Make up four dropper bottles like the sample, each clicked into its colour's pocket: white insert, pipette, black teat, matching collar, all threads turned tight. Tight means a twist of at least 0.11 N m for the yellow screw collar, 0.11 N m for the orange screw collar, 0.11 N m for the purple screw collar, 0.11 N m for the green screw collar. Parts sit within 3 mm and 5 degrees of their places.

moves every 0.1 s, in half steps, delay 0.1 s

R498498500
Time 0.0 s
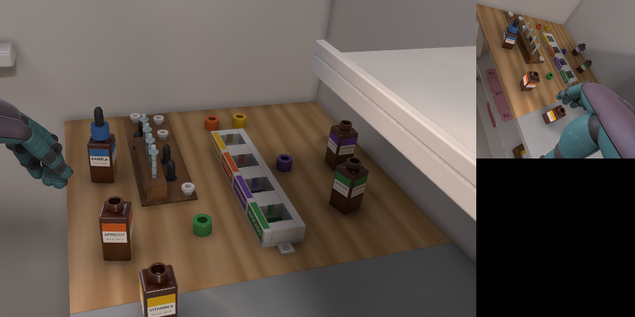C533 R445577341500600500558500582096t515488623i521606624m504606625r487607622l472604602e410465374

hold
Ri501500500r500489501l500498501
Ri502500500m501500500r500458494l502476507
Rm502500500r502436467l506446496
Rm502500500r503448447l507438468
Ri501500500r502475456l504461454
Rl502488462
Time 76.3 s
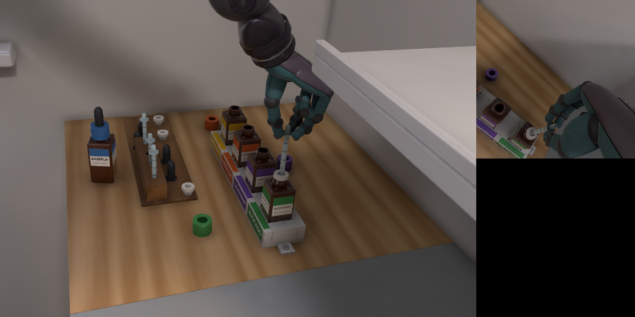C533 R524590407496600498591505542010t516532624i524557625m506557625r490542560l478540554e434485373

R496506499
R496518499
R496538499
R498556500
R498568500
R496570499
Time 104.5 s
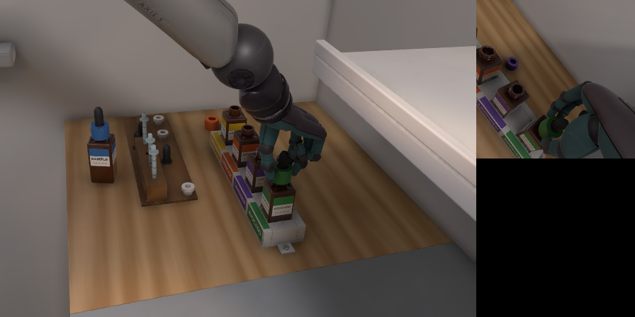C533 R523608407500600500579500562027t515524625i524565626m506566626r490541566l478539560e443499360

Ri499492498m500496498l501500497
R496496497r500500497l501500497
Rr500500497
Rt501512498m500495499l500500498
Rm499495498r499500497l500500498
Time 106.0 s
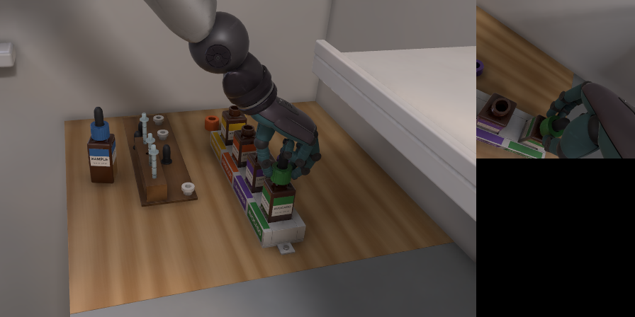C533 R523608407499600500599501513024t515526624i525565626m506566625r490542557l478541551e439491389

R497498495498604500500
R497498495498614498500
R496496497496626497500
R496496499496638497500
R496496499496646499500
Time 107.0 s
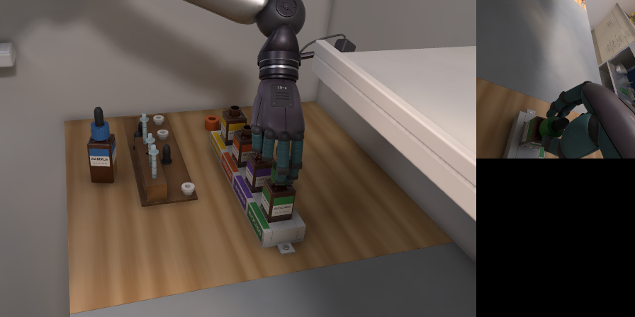C533 R524608407501600500493500400025t515526624i524564626m506566625r490542556l478541551e435530441

R494496499500522502500t501497500i500503500m500503500r500499500
R494496499502498500500t501495500i500505500m500505500
R496498499502458500500t500494500i500509499m500507500r500500503l500500502
R498498500502416500500t500497500i500507499m500504500r500499504l500499503
R498498502500382500500t499500500i499504500r500499508l501497504
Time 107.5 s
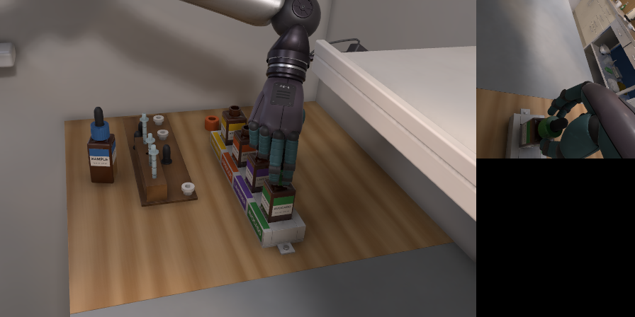C533 R523608407500600500487500401038t516519625i524572625m506573625r490541558l478541552e440534437

R496498499498364500500i499500500l501498505
R494498499498358500500l500500503
R494498497498356500500r500500502l500500503
R496500499500362498500r500500502
R496500499500370498500
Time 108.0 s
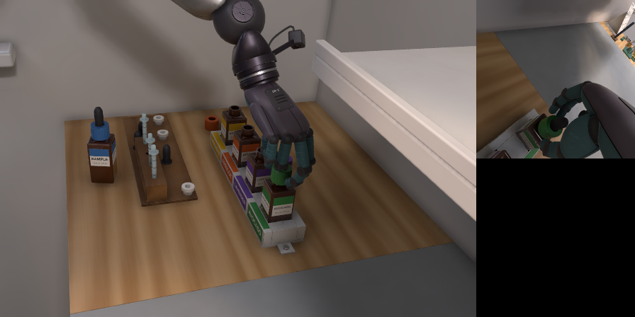C533 R523608407498600500571502429038t515520625i524573625m506573625r490540565l478539558e427515441

R498498502501380496500l501500501
R498494502501392496500
R499492504501400496500
R501490504503406496500e548464273
R502488502503406496500e542494272
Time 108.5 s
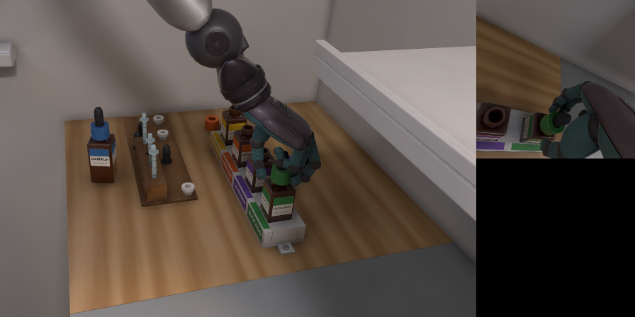C533 R522610407498600499600502499038t515520625i524573625m506573625r490540566l479539559e435493407

R504486501503408496500e535520279
R502488500503402496500e530548284
R504488501505388497500e529580290
R505488497505386497500t500506500i500496500m500496500e526596322
R505486495505418497500e517578379
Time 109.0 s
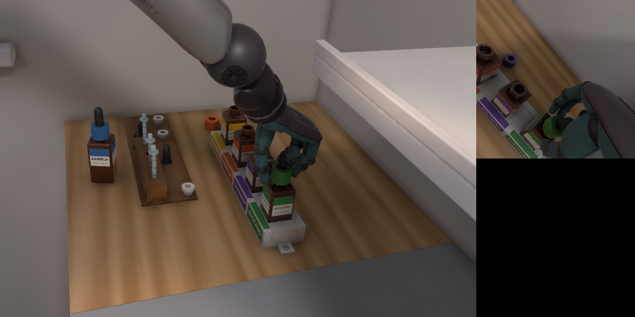C533 R522609408498600498578503563038t515520625i524573625m506573625r490540566l479539559e443496366

Ri500496500m500496500e508546436
Rt500500499i500495500m500496500
R498496498t500500499m500496500
Ri500495500m500496500
Ri500499500m500501500
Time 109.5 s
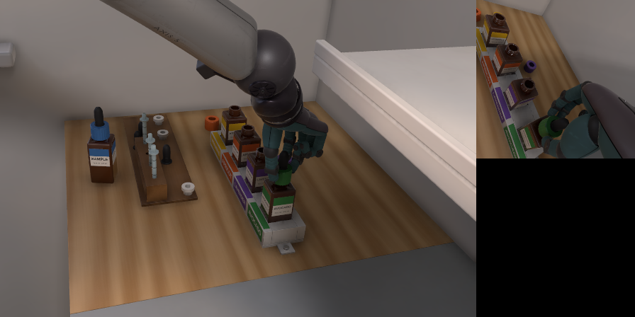C533 R523608407500600500558500581028t515524624i524567625m506567625r490540566l479539559e445506351

Rt500506499i500497499m500498499r500500499
R496498497500502500500t501511498i499495498m500496498r500500497l500500498
R496500501500532500500t500509499
R496502501500576502500r500500497l501500497
R496500501500604500500r500500497
R496500499500610500500t502509498i499495499m500495499l501501498
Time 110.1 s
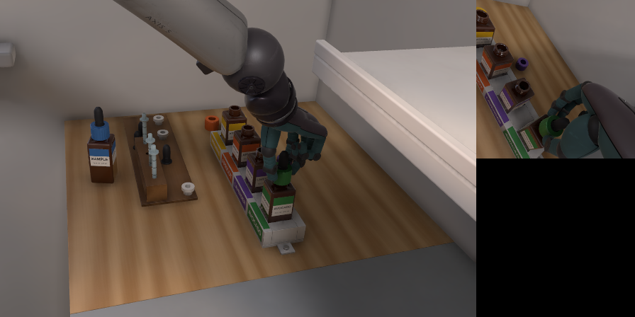C533 R523608407499600500574501567025t514526624i524566625m506567624r490540563l479539557e444502355

R496500497500602498500t503511498i499494499r500500497l500500498
R496500497498596498500t503512497i499493499m500493498l500500498e461468721
R496500497498592498500r500500497l500500498
R496500497498590498500l500501498
R498498498498594500500i499492498r500501497l500501498e444552728
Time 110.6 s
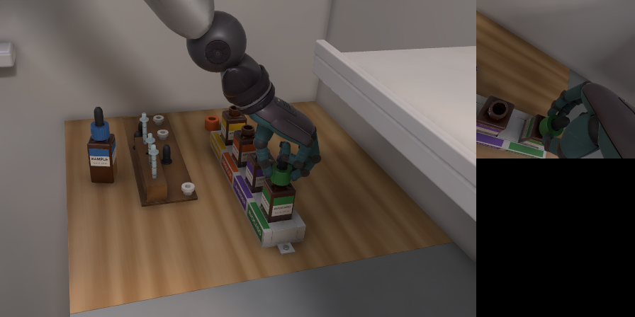C533 R523608407499600501600501505025t515527624i524567625m507567625r490540559l479540553e438491393

R498500498498604500500
R498498498498620500500
R498498500496634499500r500501499l500501499e453650679
R498496502496642499500t499512497m499495499
R498498502496648499500
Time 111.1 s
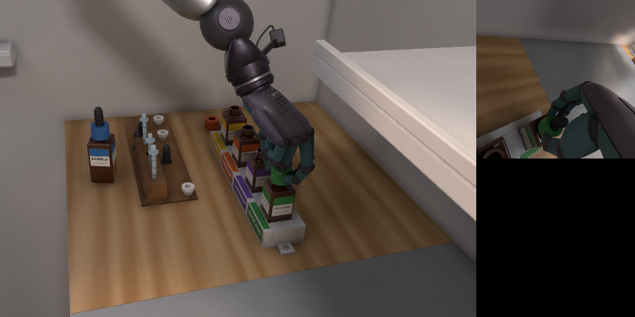C533 R523608407499600502575502433025t517526624i524566625m507565624r490541557l478541551e428507435

R498498502496650499500r499501499
R498498502496650499500
R496500499498648502500t501511498i499495499m500496499
R494498499498612502500t501504499i500498499m500498499
Rt501499500i500501500m500500499r501499500
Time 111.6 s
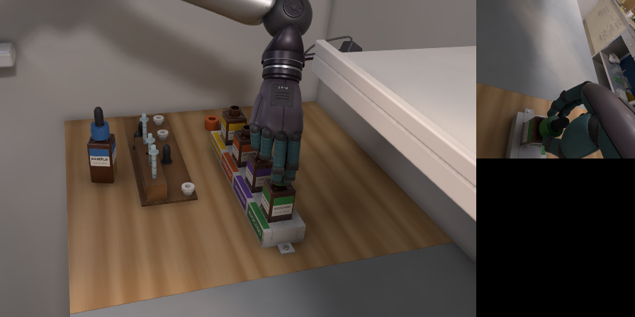C533 R524608407501600501482501402025t514526624i524566625m506566625r490542556l478541551e437532439

R494498499500524502500t501497500i500503500m500502500
R496498499500502502500t501496500i500505500m500505500
R496500499502462502500t501496500
R498500500502418500500t500498500i500504500m500504500r500500502l500499501
R498498500500378500500t500499500m500503500r499501504l500499504
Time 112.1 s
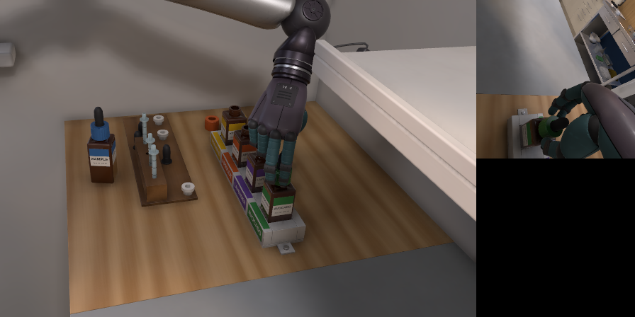C533 R523608407500600500474500403035t515521624i524571625m506571625r491541556l478541551e443536434

R496496499498360500500r500499505l500499503
R494496499498352500500r500499503l501499505
R494498499498350500500r500498504l500500503
R494500499498354500500l500500503
R494502499498360498500r500499503l500500502
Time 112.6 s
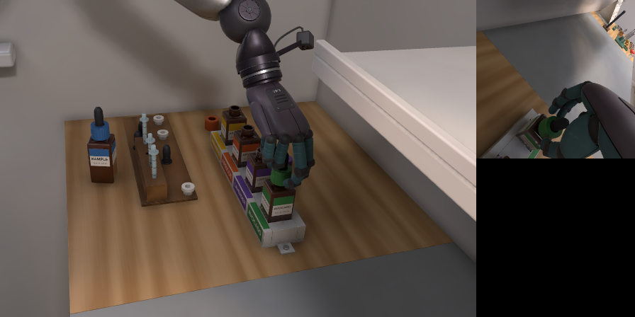C533 R523608407499600501563502423037t515521624i524573625m506573625r490540562l478540557e428518442

R496500499500372498500r500500502
R498496502501386496500
R499492504503398496500r500501501l501500501
R499490504503404496500r500501501e551452279
R502490502503408496500e546480274
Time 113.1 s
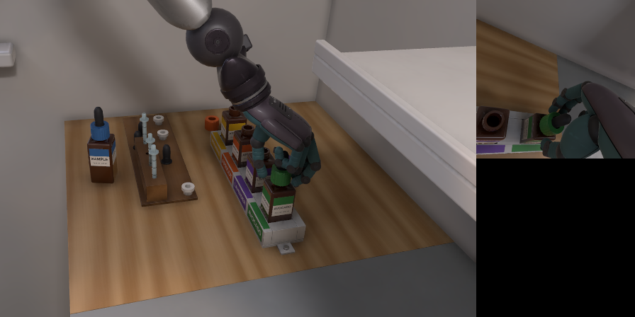C533 R522610407498600499600502494037t515521624i524573625m506573625r490540565l479540559e435494411

R502490502503408496500l500499501e539508277
R504488501503404496500e533534278
R502488500505392497500e530566284
R502488498504380499500t500504500i500496500m501496500e529594302
R503488494505404497500i500495500
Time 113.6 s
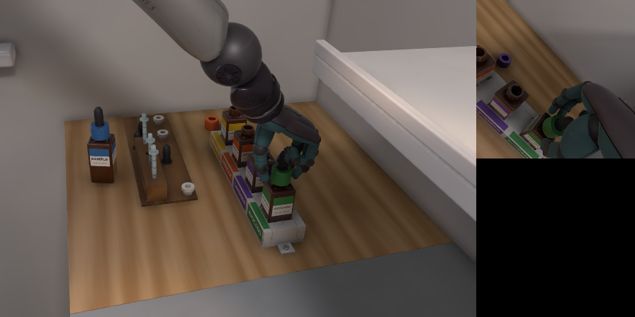C533 R522610408498600498582502557037t515521624i524573625m506573625r490540566l479539560e442495370

Rt500504500i500495500m500495500
R501492494t500503500i500495500m500495500
Rt500503500i500495500m500495500
Rt500503500i500495500m500501500
Rt500502499i499499499m500499499
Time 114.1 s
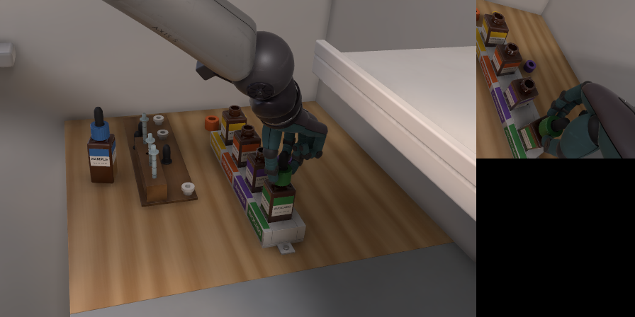C533 R523608407500600500559500581027t515525624i524566626m506567626r490540566l479539560e445505352

Rt500508498i499497499m500496498r500500498l500501498
Rt500509498i499496498m500494498r500500497l501500497
R498498500500520500500t500505499i499496499m500497499
R498500502500564500500t500506499m500496499r500500497l501500497
R496500501498598500500t500508498i499495499r500500497
R496500499498610500500l500500498
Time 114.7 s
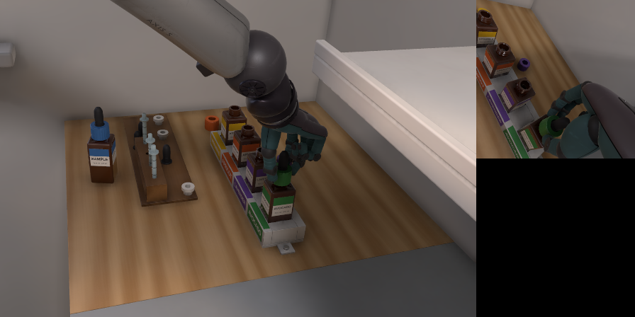C533 R523609407499600500572501569025t515526624i523566625m507567625r490540562l479539556e444503354

R496500497500604498500t502510498m499495499r500500497l500500498
R497500495500596498500t503511498i499495499l500500498e462464713
R497498495500592498500t503512497i499494498m500493498r500501497l500501498
R498498498498590500500i499493498l500501498e450520727
R498498498498590500500m500493498
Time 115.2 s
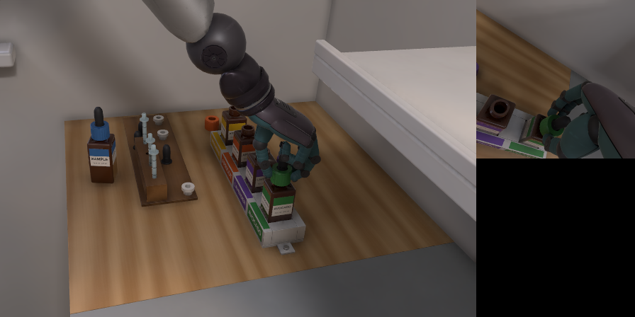C533 R523609407499600501600501507024t515528624i524567625m506568625r491541558l479540553e438491392

R498498498496598499500r499501498l500501499e439580719
R498498498496612499500
R498496498496626499500
R498496500496636499500
R498496500496644499500t499512497m500495498r500502499l500501499
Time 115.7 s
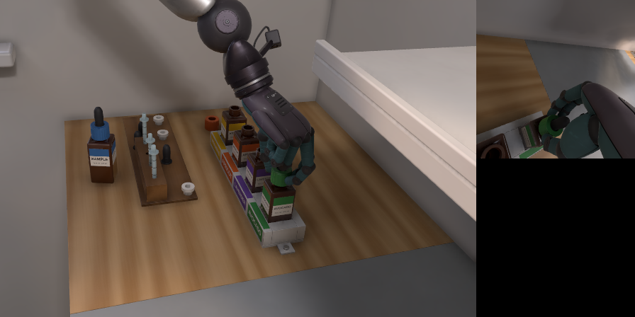C533 R523609407499600501579502438024t517527624i524566625m506566625r490542556l478541552e428506434

R498498500496648499500
R498498500496650499500
R496498499498650500500
R494498499498628502500t501507499i500497499m500497499
R494498497500584502500t501500500i500499500m500499500
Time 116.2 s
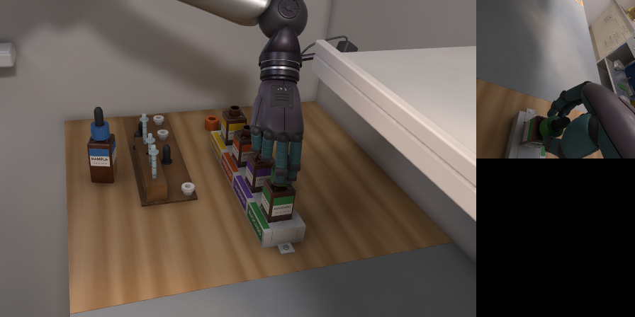C533 R524609407501600501489501401025t514527624i524565625m506567625r490543555l478542551e436532441

R494498497500540502500t501498500i500502500m500501500
R494496499500510502500t501496500i500504500m500504500
R496498499500478502500t501496500i500505500m500505500
R498498500502434502500m500504500
R498500500502392500500i500503500r500498503l501498502
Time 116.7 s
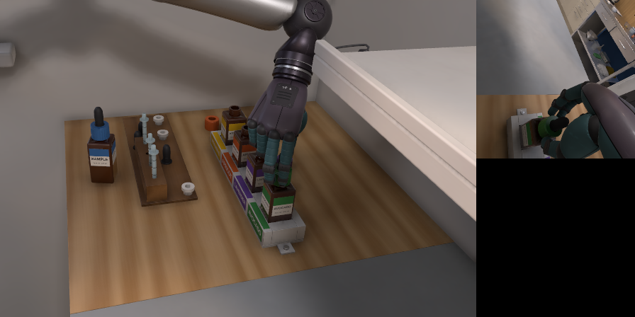C533 R523609407500600500469500405034t515522624i524570625m506571625r490543555l478542551e443538433

R496498501500366500500t500499500i500502500m500501500r500499503l500499503
R494496499498356498500m500501500r500498506l501498506
R494496497498352498500r500499504l500499504
R494498497498354500500i500501500r500497504
R494500497498358500500r500498503l500500502
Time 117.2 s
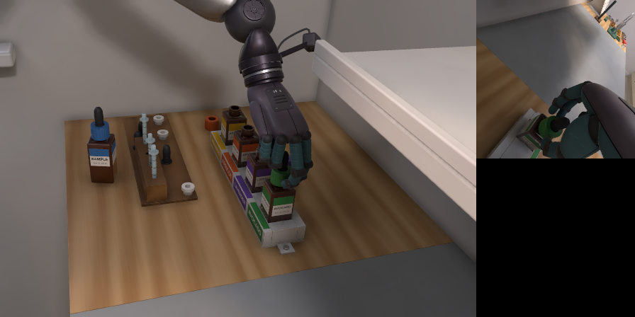C533 R523609407499600501556501417037t515521624i524572625m506573625r490541561l478540556e428521443

R496500499498366498500r500499503
R498498502501380496500
R499494504503394496500l500500502
R501492504503402496500r500501501e555434280
R501490504503406496500r500501501l501500501
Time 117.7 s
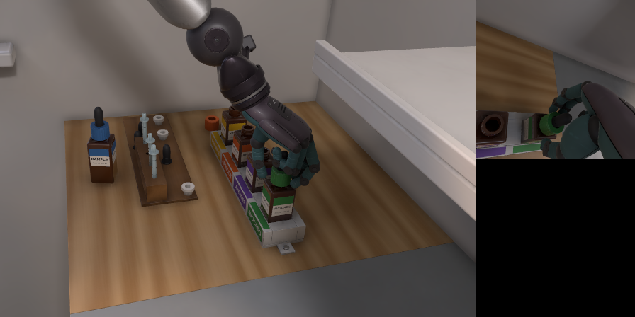C533 R522610407498600500599502487037t515521624i524573625m506573625r490539565l478540558e434496416

R502488502503408496500
R504486501503408496500r500500501l501499501e535518281
R504484499503424496500t500504500i500496500m500495500e521528327
R505486497e511522394
R502490498i500496500m500495500e504512448
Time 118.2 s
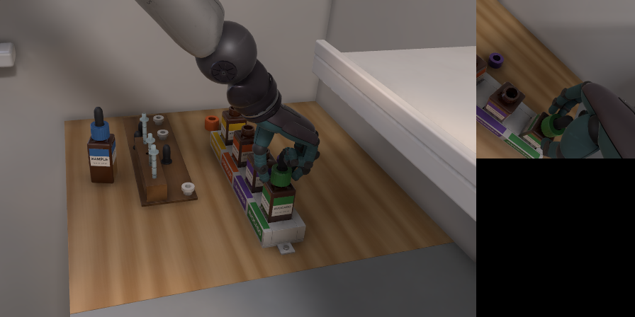C533 R523609407499600499589502545034t515522624i524571625m506571625r490540566l479539560e442493375

R500494500502494498500t500503500i500496500m500495500e501504480
Rt500503500i500496500m500495500e501502492
Ri500496500m500499500
Rt500499500i499500500m500499499
Rt500505499i499498499m500497498r500500499l500500499
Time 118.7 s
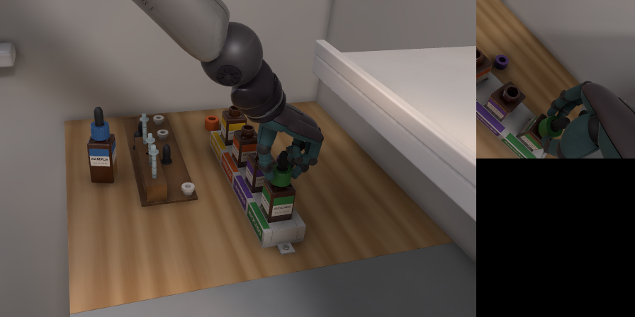C533 R523609407500600500587500549027t515524624i524567625m506567626r490540566l479539560e442495368

R496498499500504500500t501510498i499496499m500494498r500500497l500500497
R496500499500528500500l501500497
R496500499500554500500r500500497
R496500499500576500500r500500497l501501497
R496500499498586500500t500510498i499495499m500494498r500500497e461488706
R496500499498590500500t501511498i499494499m500493498r500500497
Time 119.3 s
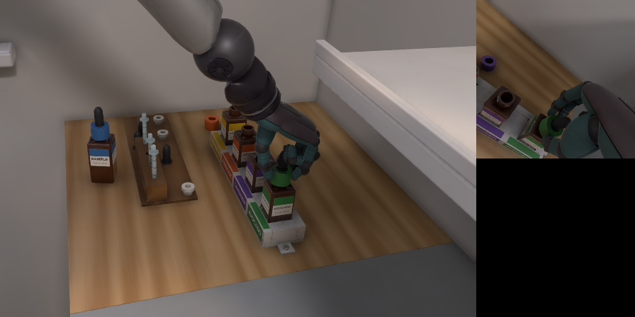C533 R523609407499600500596501529025t515526624i524567625m506566625r490540562l479539557e440492382

R496500497498590498500t501512497i499493498m500492498r500500497l500500498
R496498497498598498500t501512497l500500498
R496498497498608498500r500501497l500500498e435608720
R498496500498618500500l500501498
R498496500496630499500
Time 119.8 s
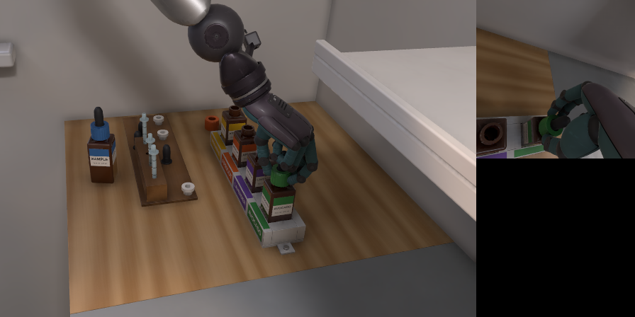C533 R523609407499600501594502466024t516527624i524567625m507566625r491540558l479540553e431499425

R498496500496638499500
R498498502496644499500t499513497m499494498r499501499l500501499
R498498502496644499500
R498498500498646500500
R496498499498632500500t500508498i499496499m500495498r500501500
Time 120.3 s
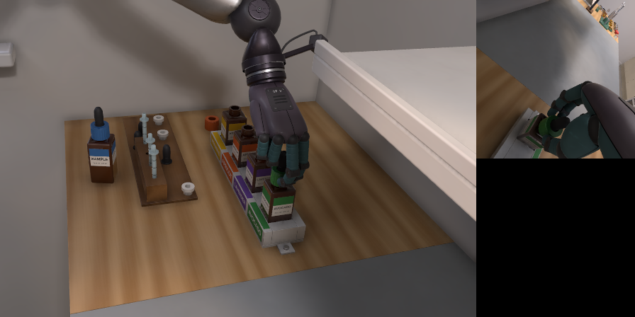C533 R523609407500600501529501404025t515526624i524566625m506566625r490541556l478541551e430528444

R496498497498590502500t501502500i500499500m500498500r501500500
Rt501498500i500502500m500501500
R496498499500514502500t501496500i500504500m500503500r500499500
R496498499502486500500t501495500i500506500m500507500r500499501l500499501
R498498500502442500500t500495500r500498503l500499503
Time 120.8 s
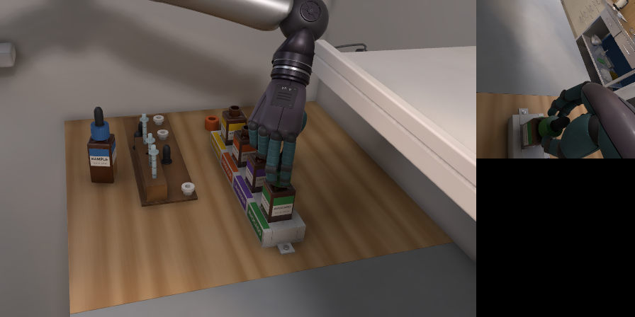C533 R523609407500600499471499404029t515524624i524568625m506568626r491541556l478542551e442538435

R498498500502400500500t500498500r500499506l500499503
R496498499500370500500m501501499l501499506
R494496499498356498500r500500503
R494496497498352498500r500500502l500500503
R494498497498354498500r500500502l500500502
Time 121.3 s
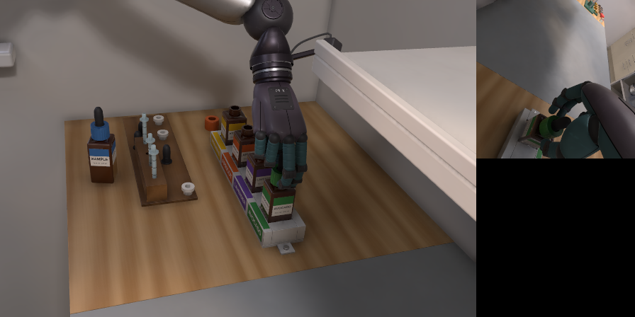C533 R524609407499600501531502405038t515520624i524573625m506573625r491540562l479540557e430526444

R496500497498362498500
R496500497498372498500r499500502
R498498502500384498500l500499501
R500494502501394496500
R499490504501402496500r500501501e554434276
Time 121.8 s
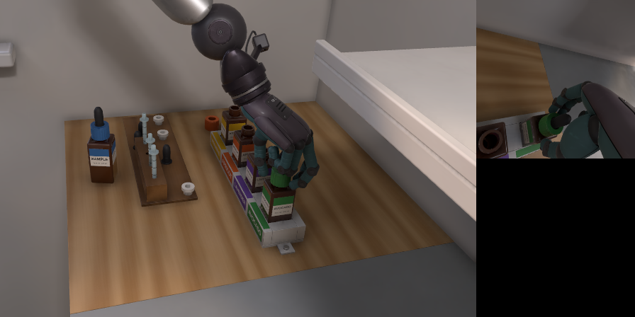C533 R523610406497600500595502468038t515520624i524573625m507573625r490539565l479539559e431499424

R502488502503406496500e549466271
R502486502503406496500e542496272
R504486501503404496500e535522279
R504486499503412494500t500505500i500495500m500496500e526538310
hold
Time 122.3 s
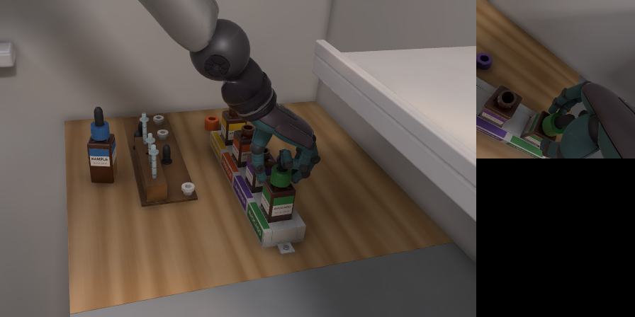C533 R522610407498600499594503533038t515520624i524573625m507573625r490540566l478539560e441492381

R503490496i500495500m500496500
R500492500502490498500t499504500i500495500m500496500
Ri500495500m500496500
Rt500499500i500495500m500495500
Rt500504499i499499499m500499499
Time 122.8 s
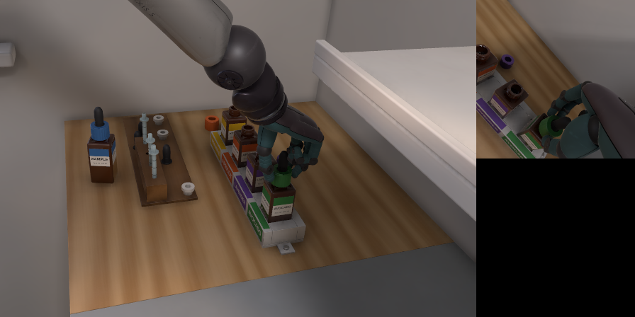C533 R523609407500600499583500556027t515525625i524567626m507568625r490540566l478539560e442496366

Rt501510498i499497499m499498499r500500498l501501498
R496498497t501516496i499495498m499496498r500500497
R496498499500520500500i499494498m499495498l501500497
R496500499500548500500i499492498m500493498r500500497l501500497
R496500499500574500500r500500497
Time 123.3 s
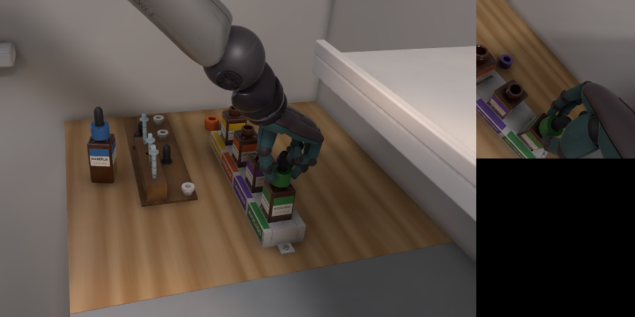C533 R523609407500600500586501552025t516527624i524566625m506568625r490540563l479539557e442496366

R496500499500586500500l500500498e467472693
R498500498500590500500r500500497l500500498e460492716
R498498498498590500500e450518727
R498498498498592500500r500501497l500501498
R496498497496598499500e435584731
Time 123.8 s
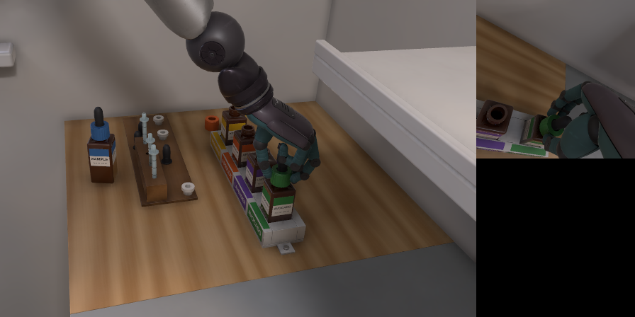C533 R523609407499600501600501496024t515527624i524566625m506568625r490540559l479540554e437492401

R498498498496606499500
R498496498496618497500r500501498l500501498
R498496498496632497500
R498496500496642497500
R498498500496648499500r499502499
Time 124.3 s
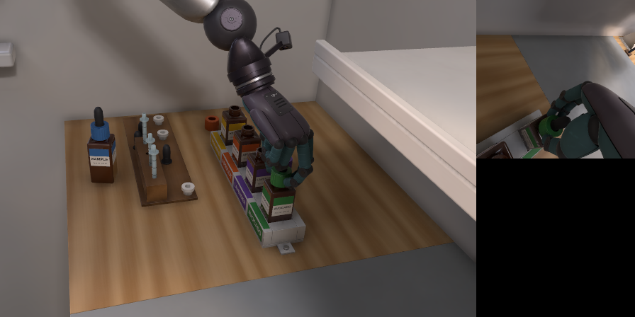C533 R523609407499600501568501427025t516526624i524566625m506567625r490542556l478541551e426513441

R498498500498650500500
R496498499498650502500
R494498497498624502500t501507499i499497499m500497499r500499500
R494498497498580502500t501500500i500499500m500499500
R494498497500536502500t501498500i500502500m500502500
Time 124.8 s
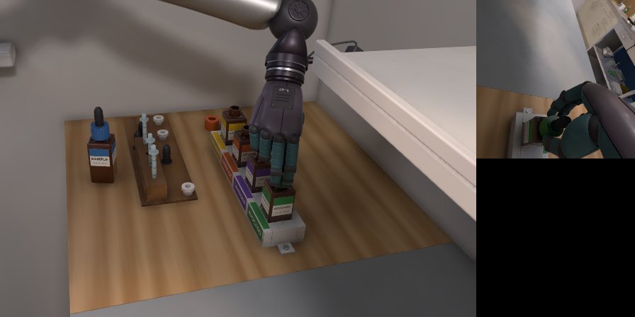C533 R524609407501600500478500402025t515526624i524566625m506567625r490542556l478541551e438537439

Rt500496500i500504500m500504500
R496498499502478500500t500495500i500507500m500506500r500500502l500499501
R498498500502436500500i500506500r500499504l501498505
R498498500502400500500t500498500l500499504
R496498499500378500500i500501500r500499506l500499503
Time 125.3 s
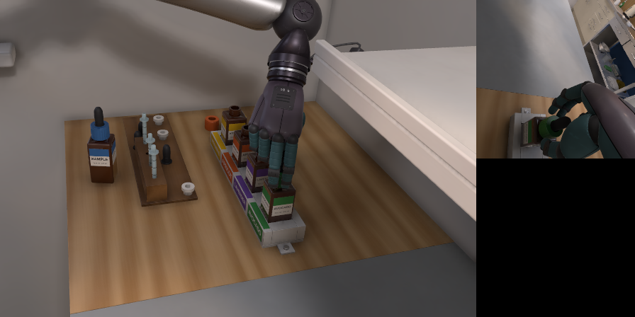C533 R523609407500600501487501401038t515520624i524573625m506573625r490541559l478540554e440537438

R496496499498370500500l500500502e420422546
R496496497498366498500r500500504
R496498497498366498500r500500502l501500502
R497500495498366498500r500500502
R496500497498372498500r500500502l500500502
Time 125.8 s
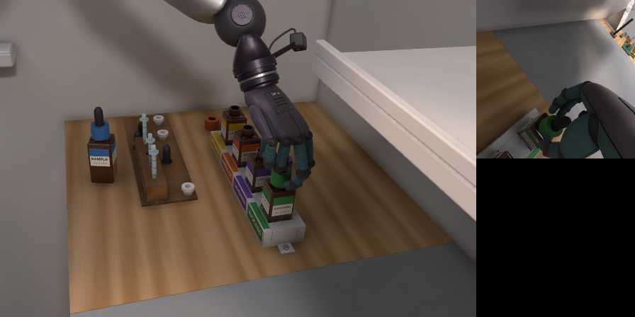C533 R523609407499600501568502427038t515520624i524573625m506574626r490540564l478539557e426520444

R496498499498384498500l500500502
R498496502501394496500
R499492504501402496500
R502490502503406496500e555446266
R504486503503408496500t500502500i500498500m500497500e546478272
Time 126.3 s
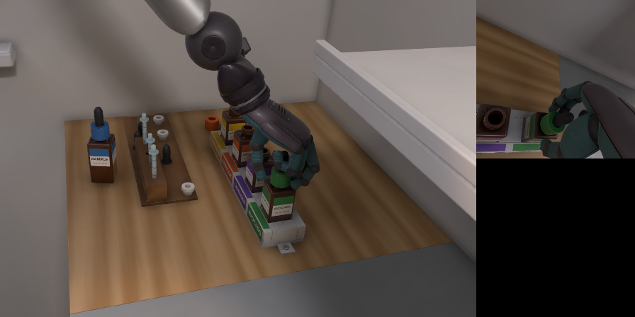C533 R522611407498600499600502495038t515520624i524573625m506574626r490541566l478539559e435495412

R504484501503430496500t500505500i500495500m500495500
Rm500495500
R502488500503482496500t500504500i500495500m500494500
Rt500504500i500495500m500494500
Rt500504500i500495500m500499500
